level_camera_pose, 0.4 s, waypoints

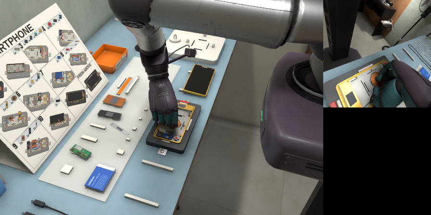R 34 660 685, 11 99 9, 18 7 -98, 5, tips 18 32 106, 18 62 108, 7 43 74, -10 40 66, -21 39 59. Camera 674, 0 66 75, 100 -1 0
R508665421511599509518507402005t500500500i500500500m500500500r500500500l500500500

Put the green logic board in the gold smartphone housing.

R509662422511599509518507402006t500499500i500500499l499500500
